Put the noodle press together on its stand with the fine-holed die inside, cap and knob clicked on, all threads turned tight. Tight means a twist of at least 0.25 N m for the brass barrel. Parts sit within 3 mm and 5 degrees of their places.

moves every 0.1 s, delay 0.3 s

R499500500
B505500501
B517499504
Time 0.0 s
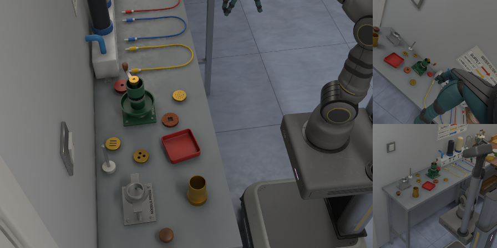C552 R541699508500600500400500491081t513490603i518589604m503590605e616676458

B534498508
B547497511
B554497513
B553497512
B545498510
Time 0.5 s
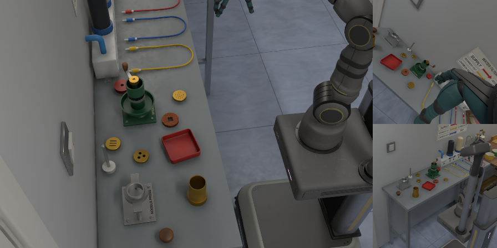C552 R531699506500600500401500489081t513490603i518589604m503590605e609676458

B531498507
B514499504
hold
hold
hold
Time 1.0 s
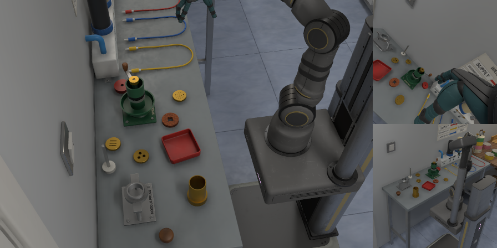C552 R506699502500600500401500486081t513490603i518589604m503590605e586676456

hold
hold
hold
R498501500t500502501i500498501m500497500
R496505499t500508501i500492501m500492500
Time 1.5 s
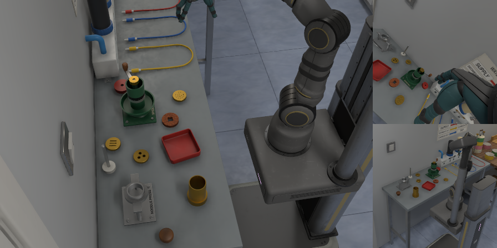C552 R507699502500600500401500485081t513490603i518589604m503590605e585676456

R493518499500499500500t500511501i500489501m500488500
R491532498t500506500i500495500m500490500
R488548497500498500500t500504500i500496500m500495500
R487558497t500505500i500497500
R486564497t500517501i500489501m500495500
R486565497500499500500t500503500i500499500m500499500
R486565496500498500500t500497500
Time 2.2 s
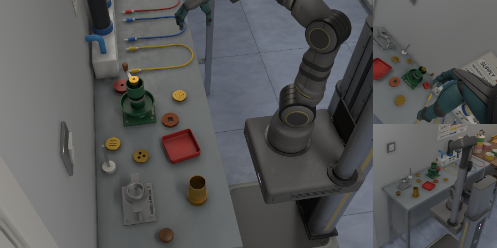C552 R505707501500600500401500484066t513499604i518579605m503577605e586676456

R486565496
R486566496
R486566497500499500500
R486565497500498500500
R487562497
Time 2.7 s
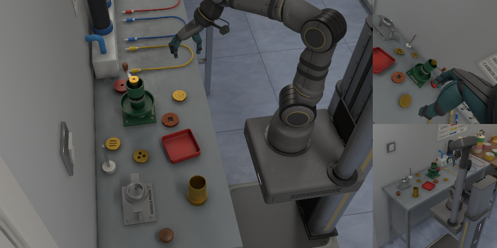C552 R499734500500600500402500482059t513504605i518576606m503576605e582676457

R489554498501499500500
R492543499
R495530499
R497519499
R498511500
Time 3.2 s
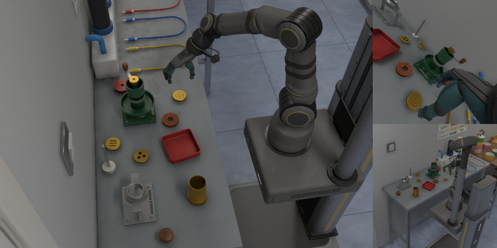C552 R493761498500600499402500480061t513502605i518576606m503576605e567677459

R499506500
hold
hold
hold
R501509500
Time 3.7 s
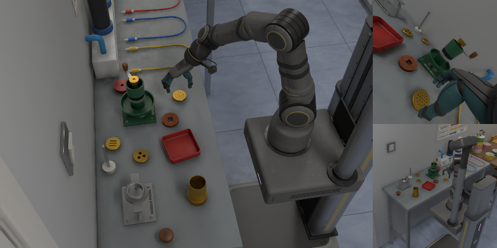C552 R492770498500600500402500480061t513502605i518576606m503576605e561678460

R501518500
R501525500
R500524500
R500518500
R500512500
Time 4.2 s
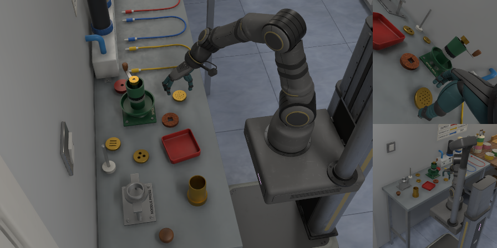C552 R492774498500600500402500480061t513502605i518576606m503576605e560679460

hold
hold
hold
R499499500t500501500i500498500m500497500
Rt500503500i500496500m500495500
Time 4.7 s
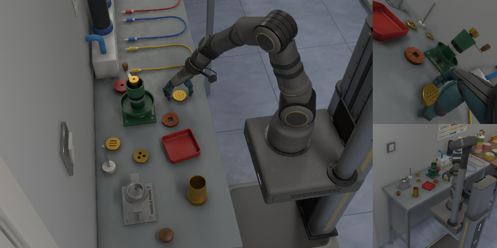C552 R492780498500600500402500480061t513502605i518576606m503576605e555681462

R499498500i500496500m500495500
Rt500503500i500496500m500495500
R500499500t500503500i500496500m500495500
Rt500503500i500496500m500495500
Rt500503500i500495500m500495500
Rt500503500i500495500m500501500
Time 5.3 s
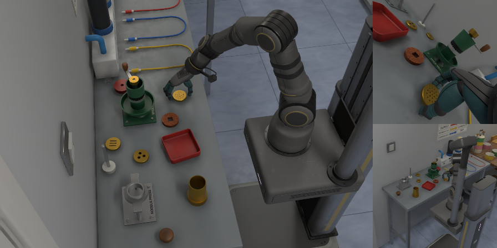C552 R492779498500600500402500480053t513505605i518572606m503570605e555680462

Rt500503500i500495500m500501500
Rt500499500i500499500m500499500
Rt500505499i500496499m500496499
Rt501512499i500492499m500495499
Rt501517498i500490498m500494499
Rm500495499
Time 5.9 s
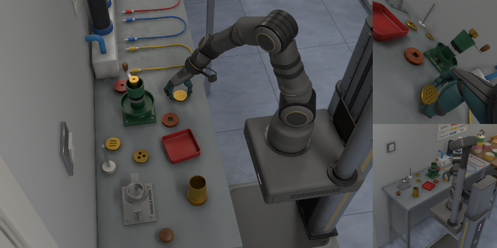C552 R492779498500600500402500480046t513508605i518566606m503567605e555680462

Rt501518498i499488498m500493499
hold
hold
R499490499
R499479497
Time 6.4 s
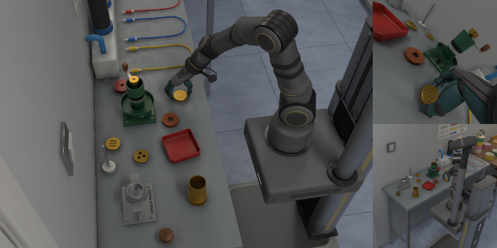C552 R492779498500600500402500480043t513509605i518565605m503565605e555680462

R496464488
R493456477
R489458462
R485466449
R483477440
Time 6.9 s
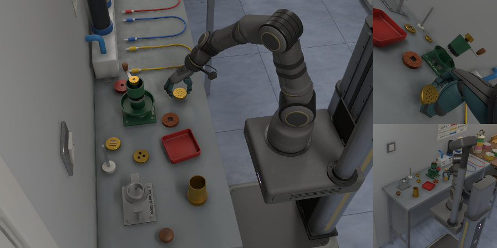C552 R492774497500600500402500480043t513509605i518564605m503564605e559679460

R481483435
R481487434
R481487434
R481488434
R481487434
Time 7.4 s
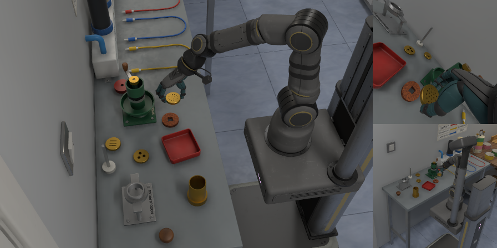C552 R486761477500600501402500480043t513509605i518564605m503564605e573676456

R481488433
R481488433
R481488433499500500500
R481488434
R481488434
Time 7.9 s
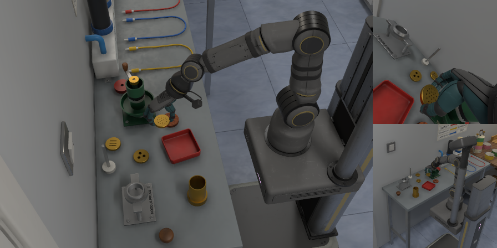C552 R478756449500600501402500480043t513509605i518564605m503564605e574676453

R481488434t500518497
R481488435
R482489437
R484496442
R486504449
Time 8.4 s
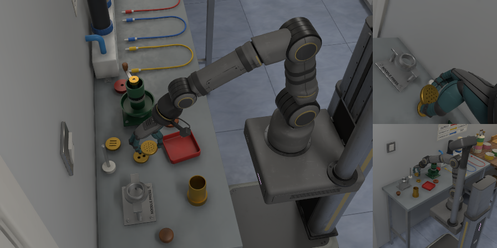C552 R470751421500600501402501479042t513509605i518564605m503564605e566677449

R490514464
R493520478
R496518491
R499514497
R500508500
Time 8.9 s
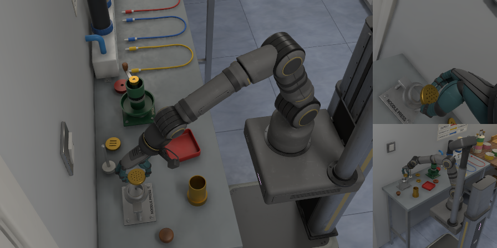C552 R463751398500600500402501480042t513509604i518564605m503564605e555681440

hold
hold
hold
hold
hold
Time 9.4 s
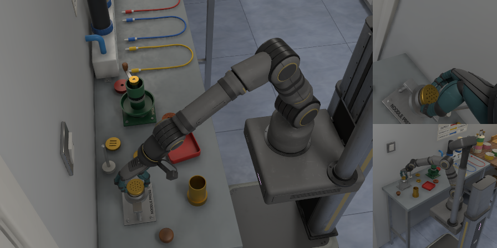C552 R462756395500600500402500480042t513509604i518564605m503564605e553683438

hold
hold
R499499502
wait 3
R499502500501500500500
R499504500502500500500
R499507500
R499507500
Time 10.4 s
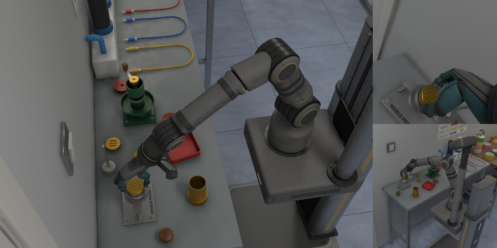C552 R462756396500600500402500480042t513509604i518564605m503564605e553683438

R500506501
R500503501
hold
hold
hold
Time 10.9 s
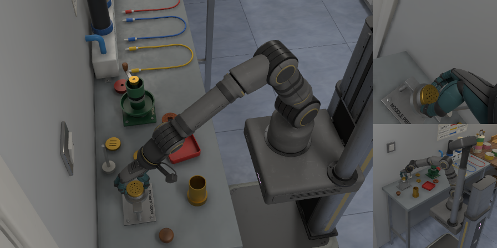C552 R462759395500600502402500480042t513509604i518564605m503564605e552683437

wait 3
R500501501t500509499i500494499m501496499
R499501501500501500500t500499500i500499500m500499500
Ri500501500m500501500
Rt500499500i500502500m500502500
Rt500499500i500503500m500503500
Rt500498500i500503500m500503500
Rt500493500i500509500m500510500
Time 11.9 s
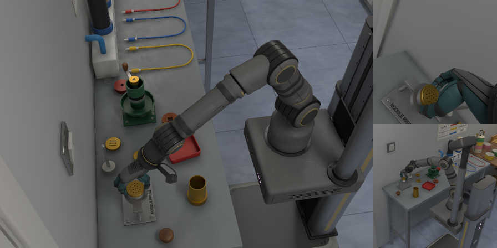C552 R462759395500600502402500480045t513507604i518565605m503565605e552683437

Rt500494500
Rt500498500
hold
R500499500
hold
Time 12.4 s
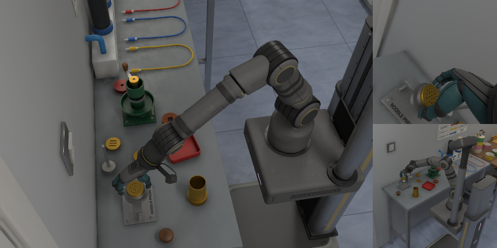C552 R462760395500600502402500480061t513501604i518575605m503575605e551683437

hold
R501491501500496500500
R503483501500491500500
R509477502500485500500
R517478503500481500500
R527483504500478500500
R535489505499476499500
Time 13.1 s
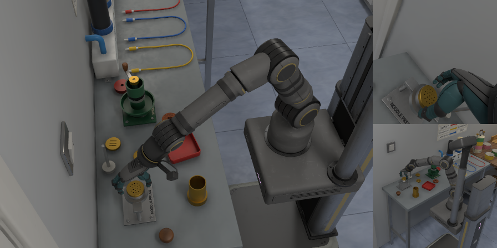C552 R463756395500600502403500475061t513502604i518576605m503576605e552683438

R540494506499476499500
R542496506499475499500
R543497506500475499500
R543497506500475499500
R542496507500475499500
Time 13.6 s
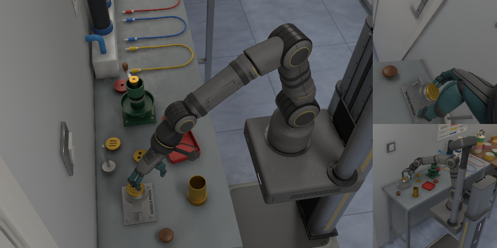C552 R475751397500600501416500446061t513502604i518576605m503576605e560678446

R542496506499475499500
R541496506499475499500
R538498506499477499500
R532504505499480500500
R525511504500484500500
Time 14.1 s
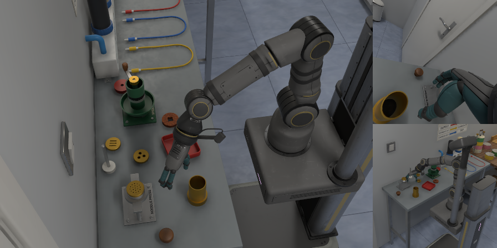C552 R493749399500600501440500420061t513502604i518576605m503576605e573676449

R516514503500490500500
R508514502500495499500
R503511501500498499500
R500507501
hold
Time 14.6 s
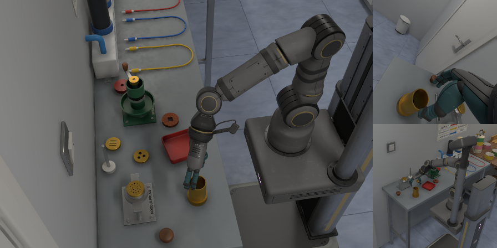C552 R505752400499600500462500408061t513502604i518576605m503576605e580675450

hold
hold
R499509500
R499517500
R500523500
R500521501t500503500i500497500m500497500
